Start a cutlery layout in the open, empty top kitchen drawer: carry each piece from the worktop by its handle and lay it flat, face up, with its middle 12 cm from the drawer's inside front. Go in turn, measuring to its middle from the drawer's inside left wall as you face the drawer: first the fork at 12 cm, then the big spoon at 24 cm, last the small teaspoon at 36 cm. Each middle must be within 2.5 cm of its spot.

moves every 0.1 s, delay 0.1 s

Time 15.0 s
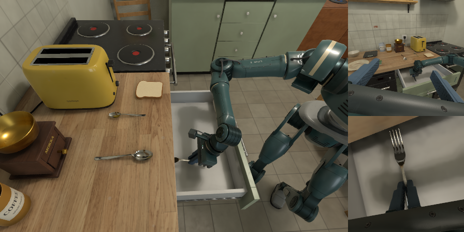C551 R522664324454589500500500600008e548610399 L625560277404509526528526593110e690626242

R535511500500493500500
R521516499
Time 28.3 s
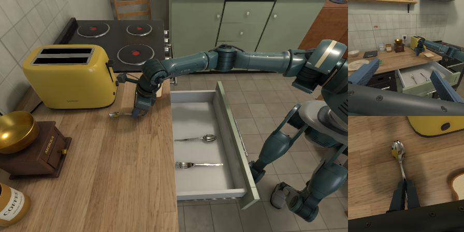C551 R462633357459591498493499600007e546596399 L625560277404509526528526593110e690626242

R505480503
R511476505
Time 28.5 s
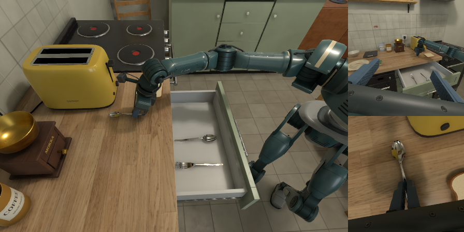C551 R462631357460591498493499600007e546595400 L625560277404509526528526593110e690626242

R515479506
R510488504
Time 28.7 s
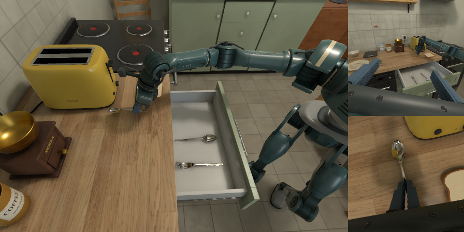C551 R465626358459591498493499600007e547594403 L625560277404509526528526593110e690626242

hold
hold
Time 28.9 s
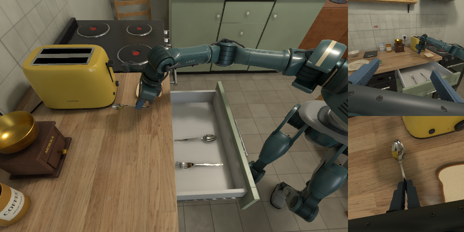C551 R467624359459591498493499600007e547594404 L625560277404509526528526593110e690626242

hold
R512500505
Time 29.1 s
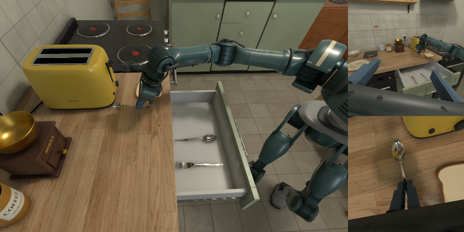C551 R467624359460591498493499600007e547594404 L625560277404509526528526593110e690626242

R525499510
R537499515
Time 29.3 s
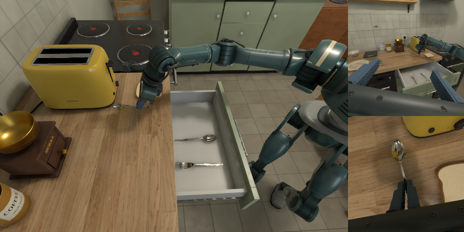C551 R470624360459591498493499600007e549594410 L625560277404509526528526593110e690626242

R544499517499500500500
R547500519
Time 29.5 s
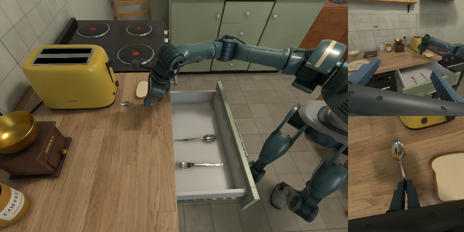C551 R478624363459591498493500600007e553593419 L625560277404509526528526593110e690626242

R549500519
R549500519
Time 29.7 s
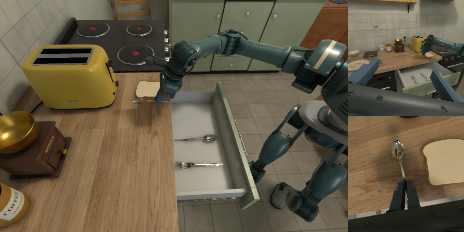C551 R489623368458591497493500600007e558592429 L625560277404509526528526593110e690626242

R549499519
R549499519
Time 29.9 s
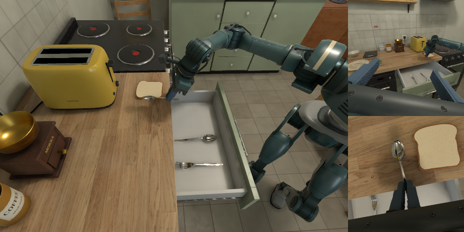C551 R502623373458591497493500600007e564589436 L625560277404509526528526593110e690626242

R548501519e531492530
R548505519
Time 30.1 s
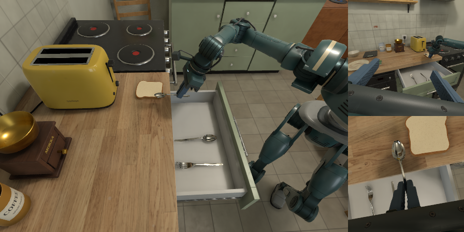C551 R512623377459591497493500600007e571587443 L625560277404509526528526593110e690626242

R546511518
R538525515
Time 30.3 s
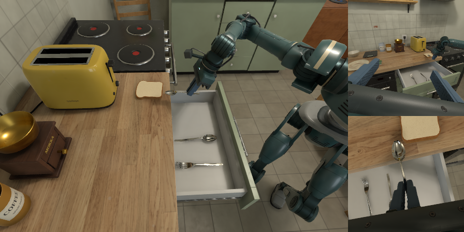C551 R520624380459591497493501600007e579585449 L625560277404509526528526593110e690626242

R528538511
R516546506
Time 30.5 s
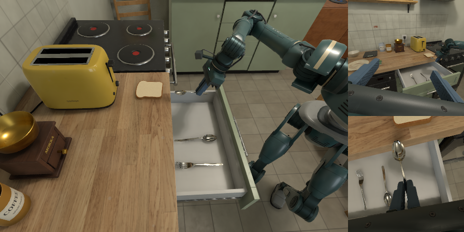C551 R527631383459591497493500600007e585583452 L625560277404509526528526593110e690626242

R507549502500500500500
R501551500e493502497
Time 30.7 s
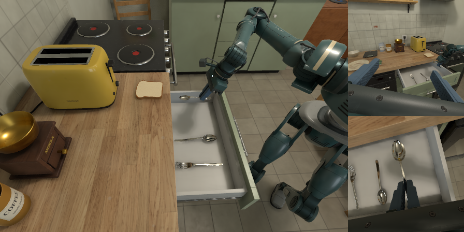C551 R530641384459591497493500600007e585582453 L625560277404509526528526593110e690626242

R500551499
R499548500
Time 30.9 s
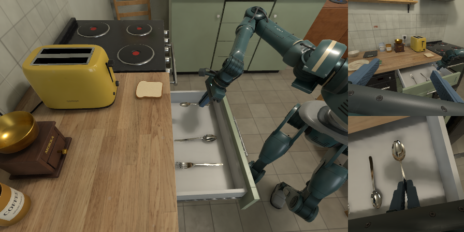C551 R530652384459591497493500600007e583583451 L625560277404509526528526593110e690626242

R500545500
R500536499
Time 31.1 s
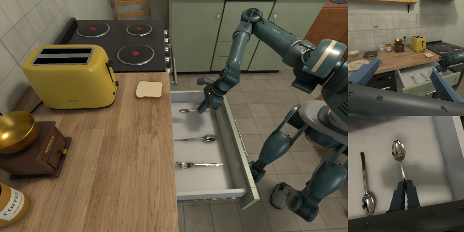C551 R530663384459591497493500600007e579584449 L625560277404509526528526593110e690626242

R500525500
R500512500
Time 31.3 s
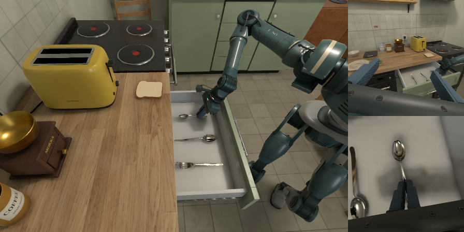C551 R530670384459591497493500600007e577585447 L625560277404509526528526593110e690626242

hold
hold
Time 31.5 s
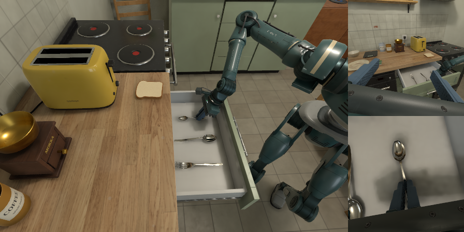C551 R530671384458591497493500600007e576585447 L626560277404509526528526593110e690626242

R500504500500500499519
hold
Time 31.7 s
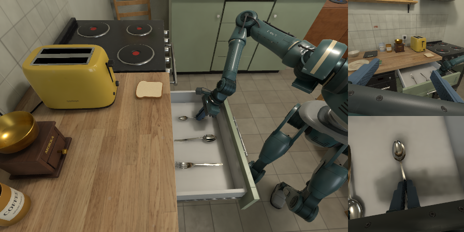C551 R530671383458591497493500600012e576585447 L626560277404509526528526593110e690626242

hold
hold
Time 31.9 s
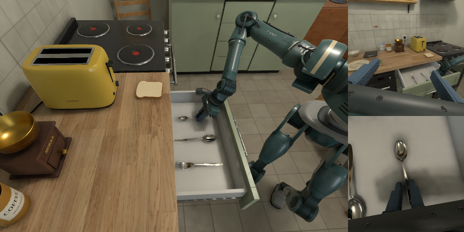C551 R530671383458591496493501600024e576585447 L626560277404509526528526593110e690626242

R500502505500501499504
R500493505
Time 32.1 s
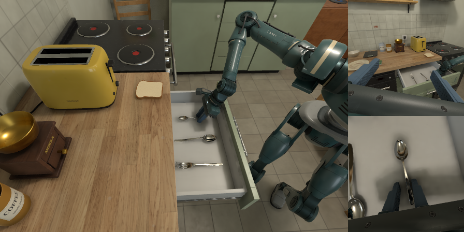C551 R530671383459591496493501600028e576585447 L625560277404509526528526593110e690626242

R500480504501501500506
R500463500
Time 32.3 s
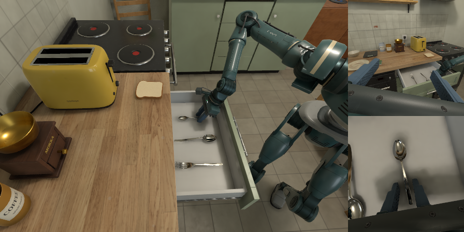C551 R530669384459591497494501600033e578584448 L625560277404509526528526593110e690626242

R500453500500500500505e518497511
R500449501
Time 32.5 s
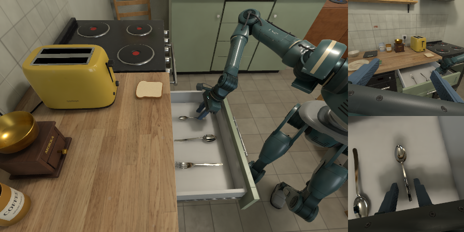C551 R530660384459591497494500600038e582583451 L625560277404509526528526593110e690626242

R502448501500500500506
R505448500
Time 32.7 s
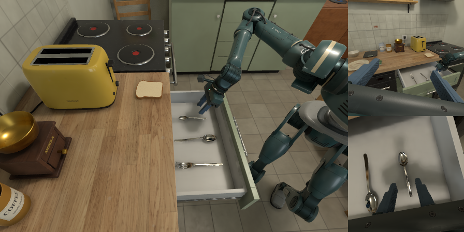C551 R530648384459591497494501600043e585582453 L625560277404509526528526593110e690626242

R509449500501500500506
R514450501e506504504
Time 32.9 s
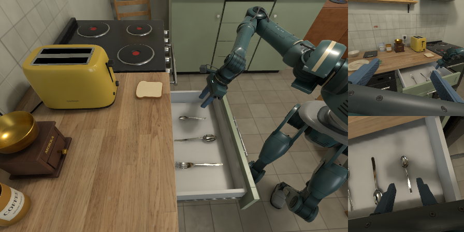C551 R532637384459591497494501600049e587582454 L625560277404509526528526593110e690626242

R519452501500500499507e504506503
R522456501e502505502
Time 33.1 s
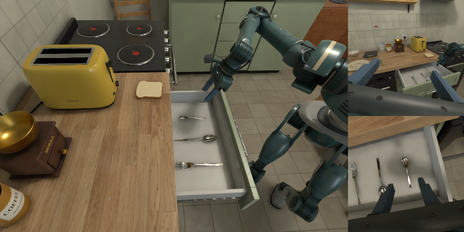C551 R535626384459591497494500600055e589584454 L625560277404509526528526593110e690626242

R524461501500500500500e499504499
R521470500
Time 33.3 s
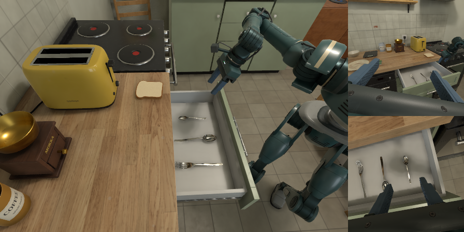C551 R540617385459591497494501600058e589584455 L625560277404509526528526593110e690626242

R515480500
R507490500
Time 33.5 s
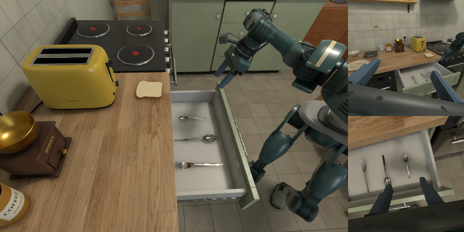C551 R544611385459591497493501600058e588585454 L625560277404509526528526593110e690626242

R502497500500500500503
hold
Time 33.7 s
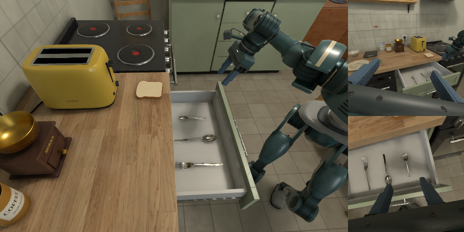C551 R545609385459591497493501600059e588585454 L625560277404509526528526593110e690626242

hold
hold
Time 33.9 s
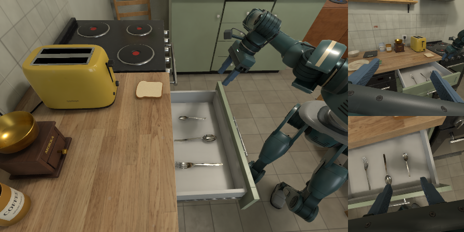C551 R545609385459591497493501600061e588585454 L625560277404509526528526593110e690626242

hold
hold
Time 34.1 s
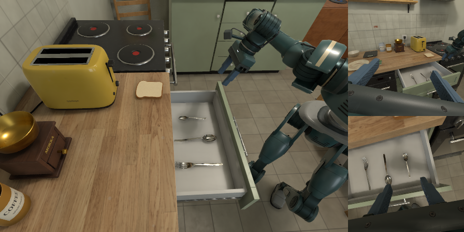C551 R545609385459591497493501600061e588585454 L625560277404509526528526593110e690626242

hold
hold
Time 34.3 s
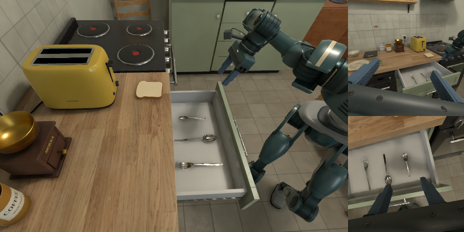C551 R545609385459591497493501600061e588585454 L625560277404509526528526593110e690626242

hold
hold
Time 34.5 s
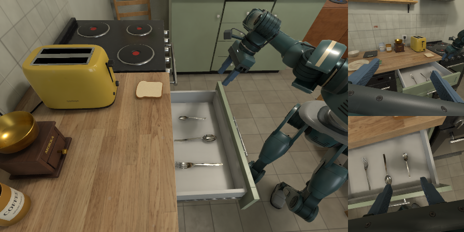C551 R545609385459591497493501600061e588585454 L625560277404509526528526593110e690626242

done
